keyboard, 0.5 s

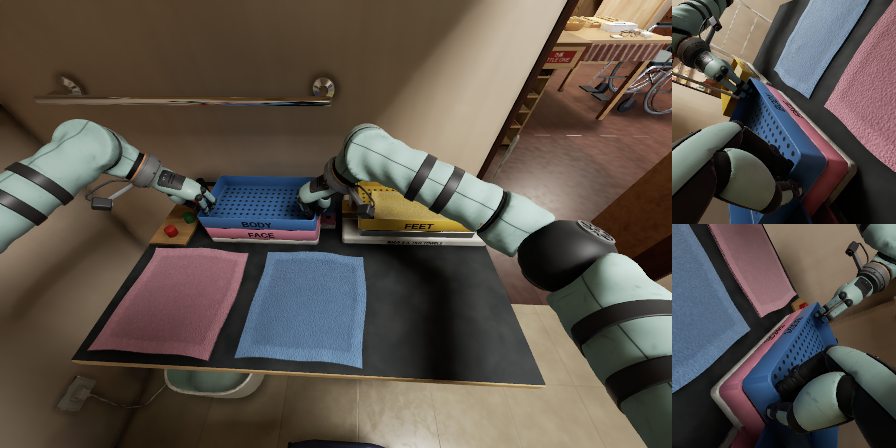R -47 389 376, 1 97 26, -100 0 5, 0, tips 13 37 104, 18 46 105, 4 46 105. L -301 389 389, 1 97 26, -100 0 5, 0, tips 13 -34 104, 19 -43 106, 4 -44 104. Base. Head 3 32. Camera 469, -1 75 66, 100 1 0

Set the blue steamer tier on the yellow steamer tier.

R> r18 s1 thumb 0 0 1 L> r17 s2 thumb 0 -1 -1 index 0 1 -1
